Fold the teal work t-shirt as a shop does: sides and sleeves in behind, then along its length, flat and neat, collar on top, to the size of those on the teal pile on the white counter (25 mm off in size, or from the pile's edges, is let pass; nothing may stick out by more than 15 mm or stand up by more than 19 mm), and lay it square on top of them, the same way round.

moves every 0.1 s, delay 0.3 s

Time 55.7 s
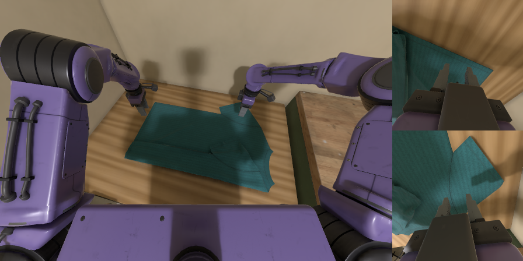C558 R560636360500600500534500594040e589539292 L432636363500600499500501600040e446532295 E500558

hold
hold
hold
hold
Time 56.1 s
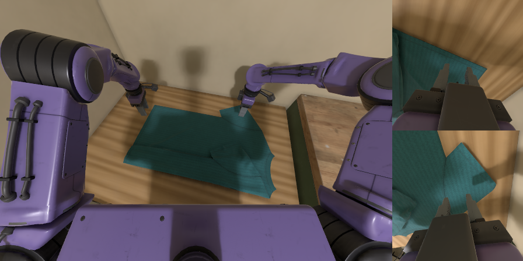C558 R560635361500600501534499594040e589539295 L432635364500600499500501600040e446533298 E500558

hold
hold
hold
hold
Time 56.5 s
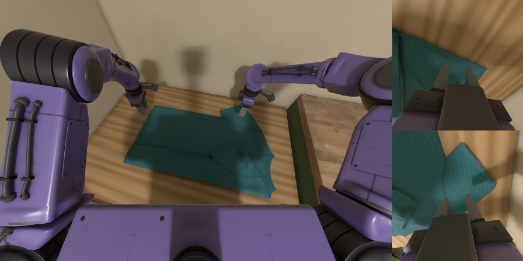C558 R560636361500600500534500594040e589539293 L432636363500600499500501600040e446532296 E500558

hold
R503500509500501500510 L503501508500498500496
R507500518500502500500 L507502515500495500500
R511502528500504500500 L510504524500493500500
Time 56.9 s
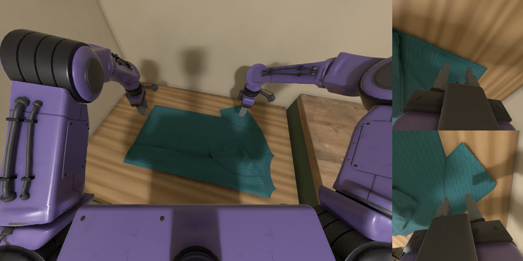C558 R560635361500600500534500594040e589539294 L432636363500600499500501600040e446533297 E500558

R512505533500505500500 L512507528500491500500
R513507534500506500500 L512510530501490500500
R512508533500505500500 L511512528501490500500
R511510529500506500500 L509514525501490500500
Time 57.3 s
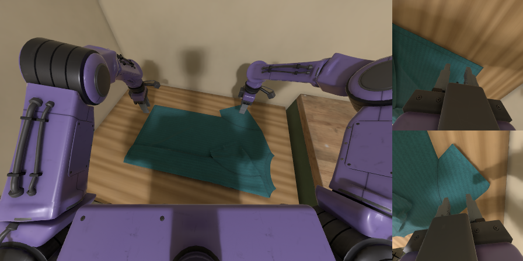C558 R563636368500600500536500593040e587542296 L434636369500600499494501600036e447536299 E500558

R509512525500505500500 L508515522501490500500
R507513520501505500500 L506515518501491500500
R505512516501504500500 L504514513501492500500
R503508510 L502509508
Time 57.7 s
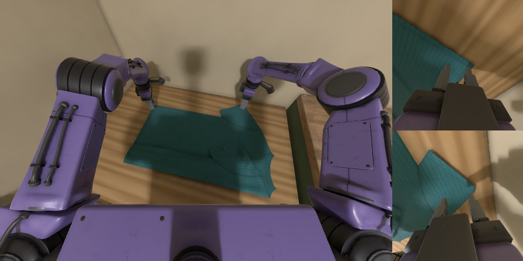C558 R567639378500600499543501590050e583551302 L438641378500600499482501598036e447546304 E500558

hold
hold
hold
R501506500500500500488 L502504498500500499500
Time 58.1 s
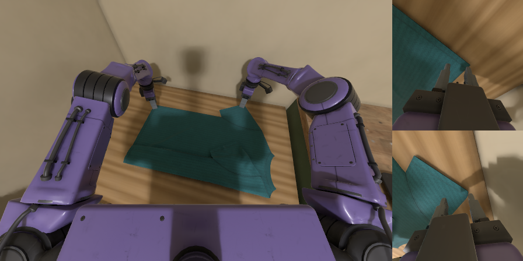C558 R569643383500600500546500589050e579559305 L439645383500600500474500597036e446554306 E500558

R502513501 L503509497
R502518501 L503513497
R501519501 L502514499
R501516501 L501512500
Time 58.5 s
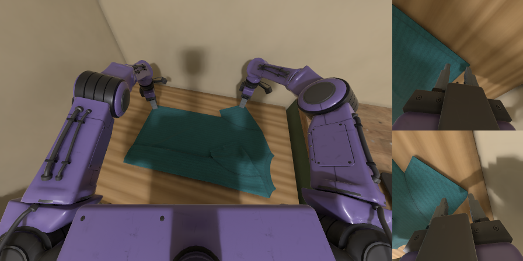C558 R569644384500600500547500588039e579560305 L440646383500600500474500597036e446555307 E500558

R500513500 L500510500
R500509500 L499507500
R500506500 L499505500
L500503500
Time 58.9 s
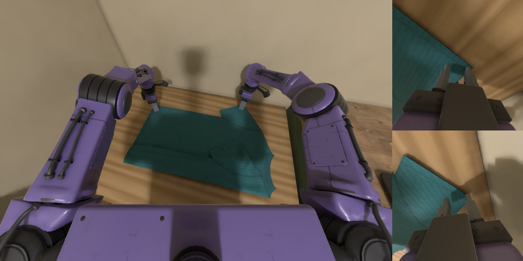C558 R569650384500600500547500588038e577565306 L440651382501600500474500597036e446558307 E500558

hold
hold
hold
hold
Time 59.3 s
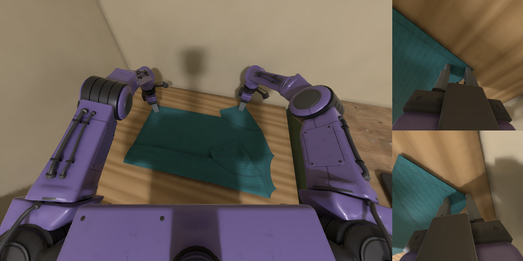C558 R569652384500600500547500588038e577566306 L440652382501600500474500597036e446559307 E500558

hold
R500501500 L500501500
R500502500 L500502500
R499503499 L500503499
R499504498 L500504498
R498504497500500500495 L501503497500500500496
R498503496 L501503496
R498503496500500500495 L501503496499500500495
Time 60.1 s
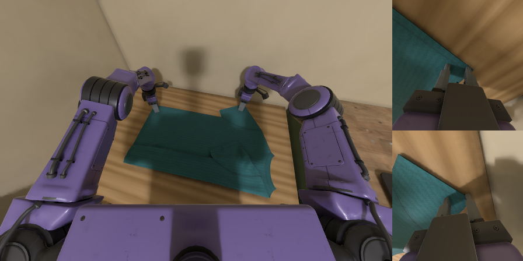C558 R569652384500600500547500588038e577566306 L440652382500600500474500597036e446559308 E500558

R498504496 L501503496
R498504497500500500494 L501504496499500500495
R498503496 L501503496
R498503496499500500495 L501503497500500500495
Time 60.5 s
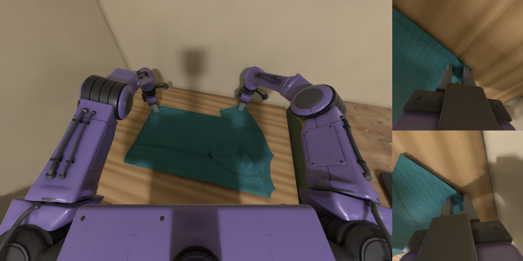C558 R569652383500600501547499589028e578564306 L440652381500600500474500596027e447558308 E500558

R498504496 L502504496
R498504496499500500495 L502504496499500500495
R498504496 L502503495
R499504497500500500494 L501503496499500500494
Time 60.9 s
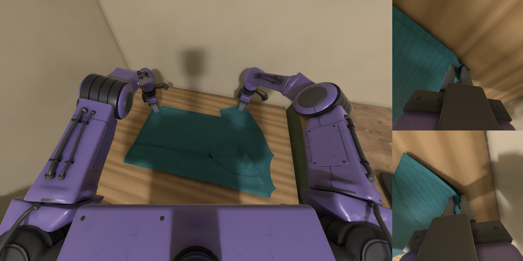C558 R568652382500600501546499589017e578563306 L440652380500600500474500596017e447557307 E500558

R499504498500500500494 L501504498500500499494
hold
R500504499499500500500
L500503499499500500500
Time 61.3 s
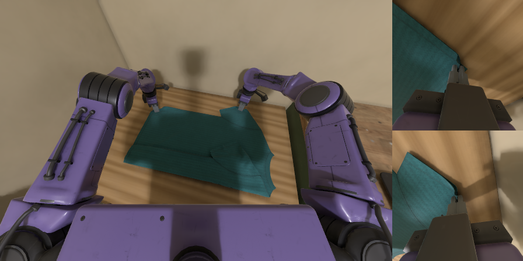C558 R567652381500600501547499589004e579562306 L441652379500600500474500596005e448555307 E500558

hold
L500504499
hold
hold
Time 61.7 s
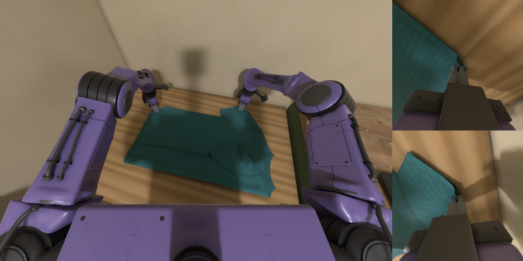C558 R567652381500600501547499589004e579562306 L441652379500600501474500596005e448555307 E500558

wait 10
R500505499
hold
hold
R501504500
hold
hold
hold
hold
hold
hold
R500505499
hold
R500504499
hold
hold
hold
hold
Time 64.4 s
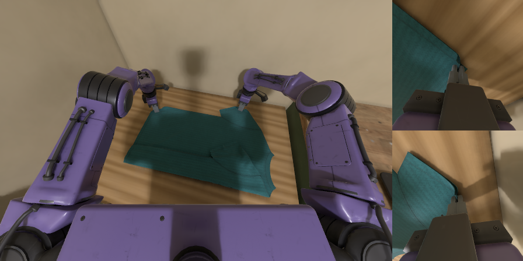C558 R567652381500600501547500589004e579562306 L441652379500600500474500596005e448555307 E500558

hold
hold
R501505500
hold
hold
R500504500
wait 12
R499495494 L500501499499502500500
R498486488499499500500 L500497499499504500500
R496474481499498500500 L500493498499506500500
R494466476500497500500 L499489497500508500500
R493462471500496500500 L499485495500509500500
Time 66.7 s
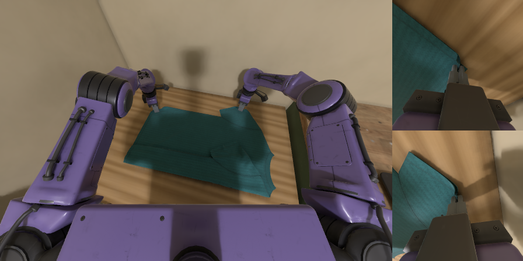C558 R567652380500600500546500589004e579561305 L441652379500600500475500597005e448555307 E500558

R492462468500495500500 L499484494500510500500
R491463466499495500500 L499484492500511500500
R491463465499495500500 L498485491500512500500
R491463463500495499500 L496485488502513499500
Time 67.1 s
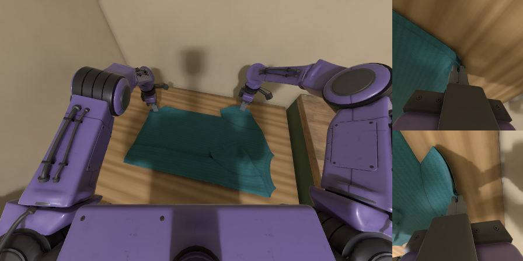C558 R565641371500600500543500590004e584548300 L441648377500600500484500599005e448552306 E500558

R490463461503495499500e515464467 L496486486504513499500
R490464458505494498500 L495487484509513498500
R489464457507494498500 L495489482512513498500
R489465454508494497500 L495492481514513498500
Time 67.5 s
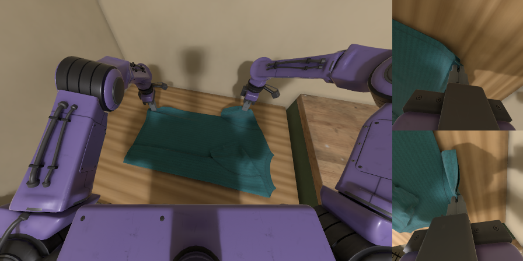C558 R562628359501600501538499593004e588535291 L440643374500600501498499600005e448545303 E500558

R487468452508495497500 L495494481514513498500
R487482450508495497500 L495496481514512499500
R487498449508495497500e501479461 L495497482513512499500
R488514451508495497500e495483471 L496498482513511500500
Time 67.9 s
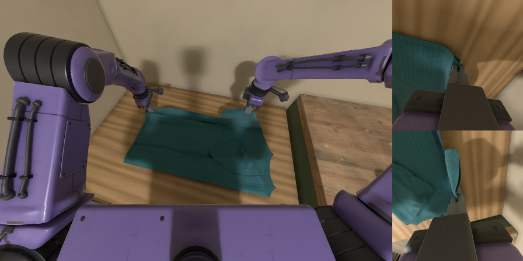C558 R558616345503599510531490595004e592522277 L438640368504599514513485598005e446533297 E500558

R489521457507495497500e489485480 L496499484513510500500
R493518471 L498500489509507501500
R496510485502498499500
hold
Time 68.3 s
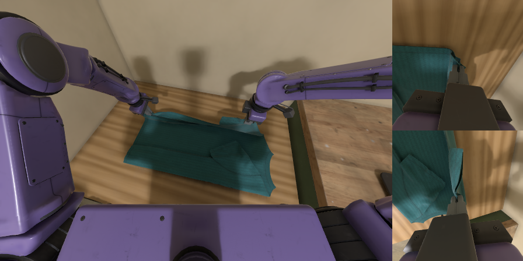C558 R554615328506598521525479594004e592513263 L437639362508595529526470592005e438524291 E500558

hold
L500500500500500500500
hold
hold
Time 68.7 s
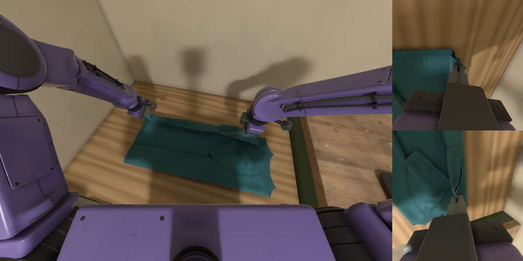C558 R552619323506597524522476594004e589511261 L436639360509593535531464588004e433522289 E500558

hold
hold
hold
hold
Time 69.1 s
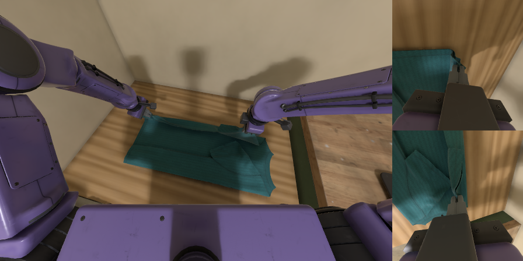C558 R552619323506597524522476594004e589511261 L436639360509593535531464588004e433522289 E500558

hold
hold
R500500501
R500500502 L500500502 B498500500
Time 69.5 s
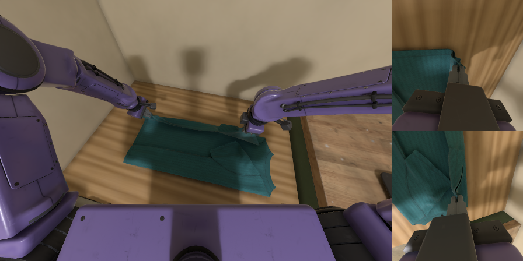C558 R552619323506597523522476594004e589511261 L436639360509593535531464588004e433522289 E500558

R500500504 L500500504 B496500500
R500499506 L500499506 B494500500
R500499508 L500499508 B493500500
R500500511 L500499511 B491500500
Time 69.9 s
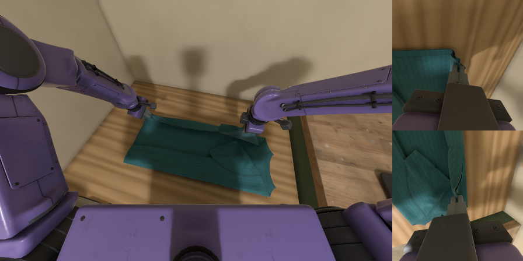C558 R552619323506597523522476594004e589511261 L436639360509593534531464588004e433522289 E500558

R500500513 L500500513 B489500500
R500500514 L500500515 B487500500
R500499516 L500500516 B486500500
R500500517 L500499517 B485500500
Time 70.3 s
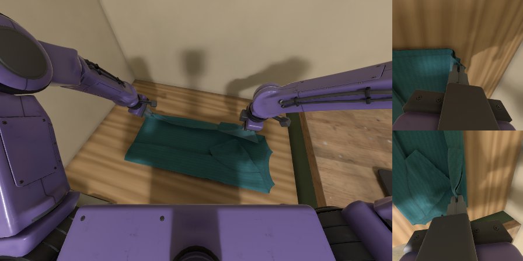C558 R552619326506597523522476594004e589511263 L436639363509593535531464588004e434523290 E500558

R500500519 L500500518 B484500500
R500500520 L500500520 B483500500
R500499520 L500500520 B483500500
R500499519 L500499520501500500500 B483500500
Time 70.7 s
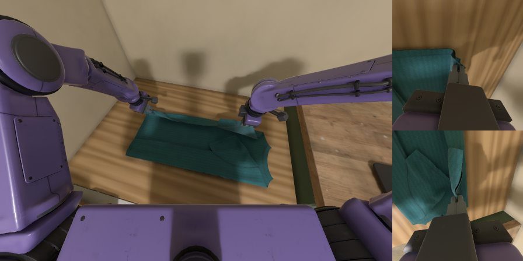C558 R552619333506597523522476594004e588513267 L436639370509593534531465588004e435527293 E500558

R500500519 L499499520 B484500500
R500500519 L499500519 B484500501
R500500519e500508511 L499500519 B485500501
R500500518e500508511 L500500517 B486500500
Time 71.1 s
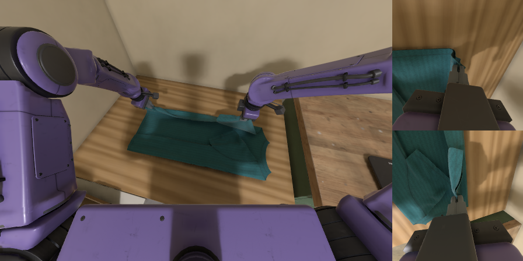C558 R552619339506597523522476594004e588515271 L436639376509593535531464588004e436530296 E500558

R500500516e500507510 L500499516 B487500500
R500500514e499505508 L501500514 B488500500
R500500512e499504507 L500500513 B490500500
R500500510 L500500510 B492500500
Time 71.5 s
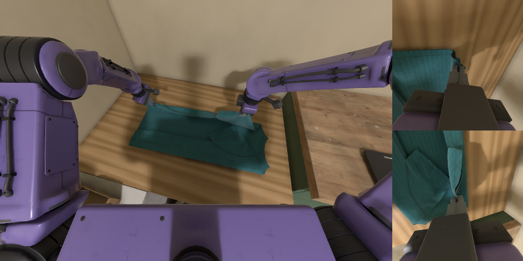C558 R552619345506597523522476594004e587517275 L436639382509593535531464588004e437534299 E500558

R500500508 L500500508 B494500500
R500500506 L500500506 B496500500
hold
hold
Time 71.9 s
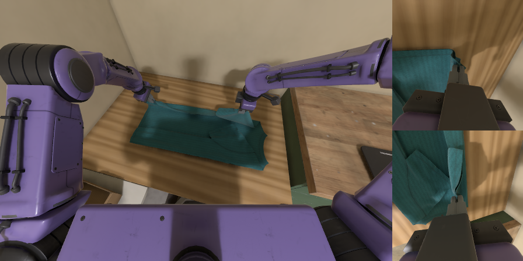C558 R553619349506597523522476594004e587519278 L436639387509593535531464588004e437537300 E500558

hold
hold
hold
R498502494507499498500 L499498497503502500500
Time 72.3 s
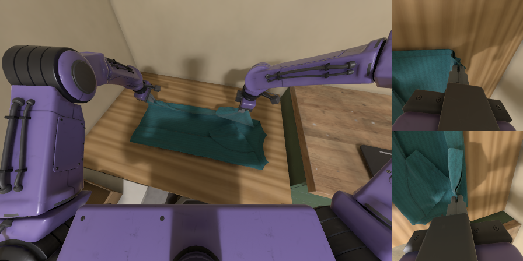C558 R552619350506597523522476594004e587520278 L436639387509593535531464588004e437538301 E500558

R496505488513499496500 L499497495506504500500
R494510480515498495500 L498499491508507501500
R493514476513497496500 L497501489510508501500
R493517475510496496500 L497504489510508501500
R494519476508496496500e446486490 L497506490511508501500
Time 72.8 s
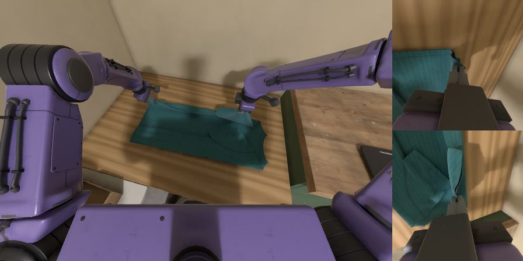C558 R552620349508595529521469593004e584517276 L436639387510592537532462587004e436537299 E500558

R495520476508497496500e438490491 L498508491511508502500
R495521475507497496500e451497496 L497508491511507502500
R495522475507497496500e480504506 L498508493511507502500
R494522477507497497500e505510516 L498509494510507502500
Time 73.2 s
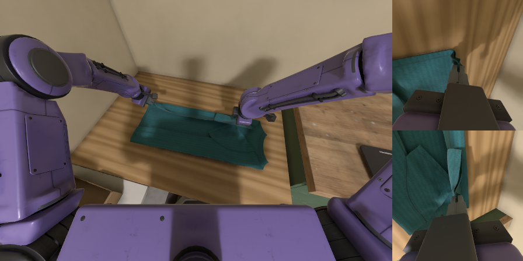C558 R549626340512589544515455588004e563509271 L435640383513587548542451577004e425533296 E500558

R495521480507497498500e514513522 L500509495509506502500
R495520483506497498500e510514523 L500508497508505502500
R495519484506498498500 L499508497508505502500
R495518485505498498500 L499508498507504502500
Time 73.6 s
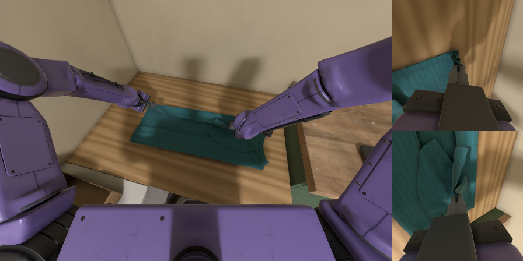C558 R548632333515585551510448585004e558510273 L435642381515581557548444567004e417535295 E500558

R496512490504499498500 L499505498505503501500
R498507495
hold
hold
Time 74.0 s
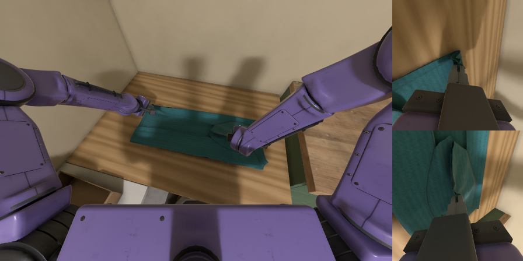C558 R546640326515580558506441581004e560516282 L434646380517575564554439558004e407540294 E500558

hold
hold
R500501499 L500501497500499500500
R500504497 L499501494500499499500
R499506494500500501500 L498502491500498498500
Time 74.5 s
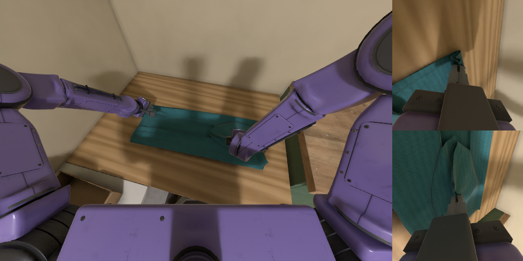C558 R546641325516580559505440580004e559517283 L434646379517574565554438557004e406540294 E500558

R498508493 L498502489500498498500
R498508493500501501500 L498503488499497498500
R498509493 L498503488499497498500
R499508494 L498502489499497498500
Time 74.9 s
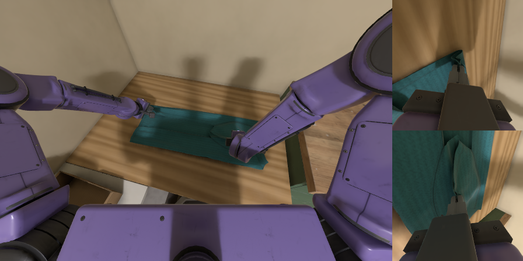C558 R546643324515580559505440580004e559518284 L434646377517574565552437558004e405540293 E500558

R499507495500500500523 L498501491500498498516
R499501501500500500500 L500498496
R500496506500500500521 L503496501500499499530
R500492511 L505494505500500500500
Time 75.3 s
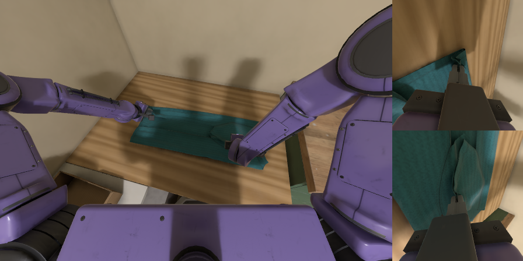C558 R545646322515580558507440580009e559520286 L433647373517574565549437560004e403540292 E500558

R502492511499500501504 L505494506499500501504
R501494506493500502500 L503496503493500502500
R501497500487500503504 L500498500486499503504
R500498497483499504500 L499499498481499504500
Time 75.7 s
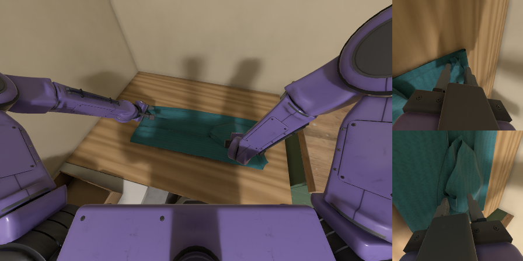C558 R545644324515580558507440580049e559520286 L434646374517574565548436560039e403539291 E500558

R500500496482499504504 L498499497480498505504
R500500496482499504500e475490484 L498499497480499505500
R498500498483499504504e491495492 L498500497481499505504
R497500499484499505500 L498501497481499505500
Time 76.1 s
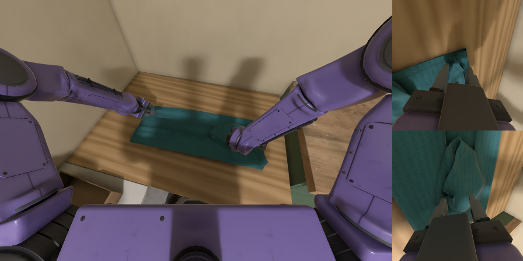C558 R545643324512588546508453588057e560516282 L434646374514584552550448570047e415534294 E500558

R497502498483499505504 L499502497480499505504
R501505496481499505500 L500503498480498505500
R501506496480499505504 L500503498479499505504
R501506496480499505500 L499504497479499505500
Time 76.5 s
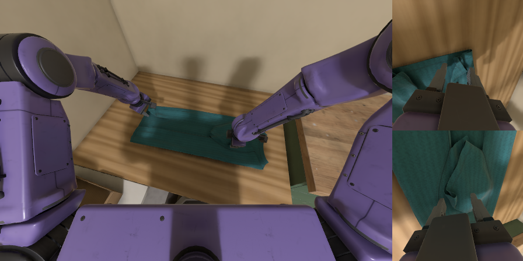C558 R545643324507596526510474596065e564515280 L434646373507595529551471581054e436533298 E500558

R499506496481499505504 L497505497479499505504
R499506497481499505500 L498506498479499505500
R500508497482499505500 L498506498479499505500
R500507493486499504500 L497504495484499504500
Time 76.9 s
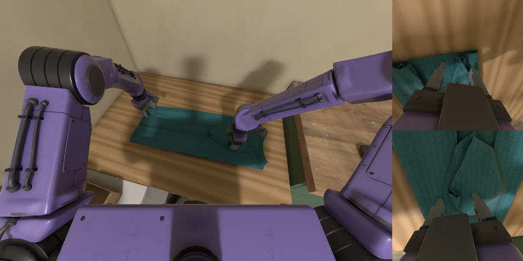C558 R545645323501600506510494599073e580523284 L433647372502600508551492586063e441539301 E500558

R499504487 L493502490
R498501480 L491500486497500501500
R498499476 L489499483
R498499476500500500500 L490499483
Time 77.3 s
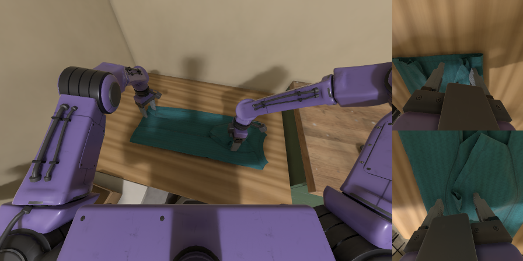C558 R545648321496599486508514599073e590532288 L432649371497599486549514586062e442551306 E500558

R499500477 L490500484
R498500478 L491500485
R498500477e501494494 L490500485
R498499477 L490500484
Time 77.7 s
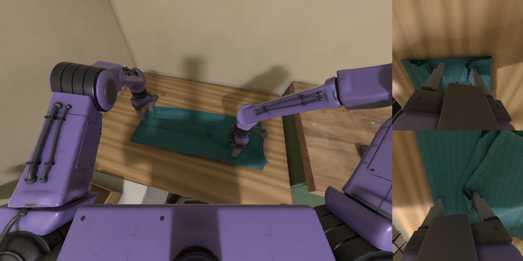C558 R544648314496599485508515599073e590531288 L429648366496599485550515586062e442549305 E500558

R498500477 L490500484
R499500477 L491500485
R498500477 L491500485
R498495481 L492494487
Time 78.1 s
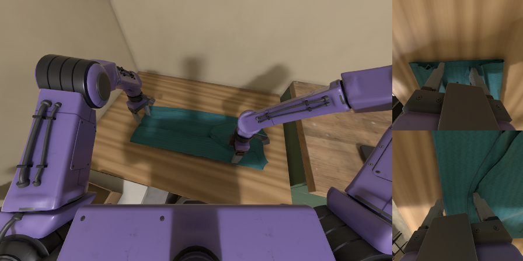C558 R544647306496599485508515599073e590528285 L426648361496599485550515586062e441544304 E500558

R498487486 L494487489
R499474492 L497474493
R499463496 L499463496
R499466498 L500465498
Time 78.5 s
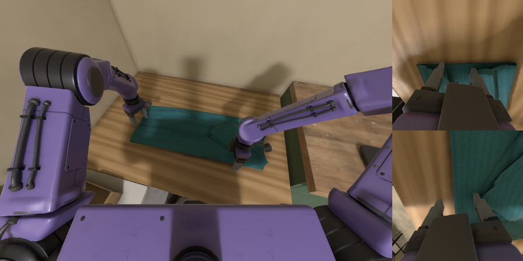C558 R543647299496599485508515599073e589525283 L423648356496599485550515586062e440540302 E500558

R500479499 L500478499
hold
R500499501
hold
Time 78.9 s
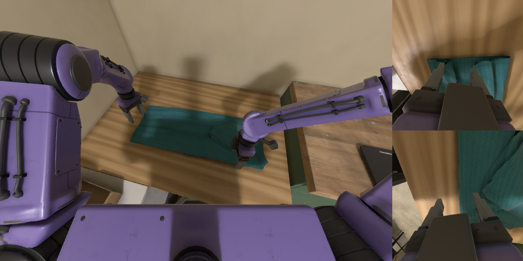C558 R542636297495599486508515599073e593521275 L422637355496599485550515586062e440533298 E500558

hold
L502500500 B500500501
R499500500 B501500503
R498500501 L503500500500501500500 B502500506
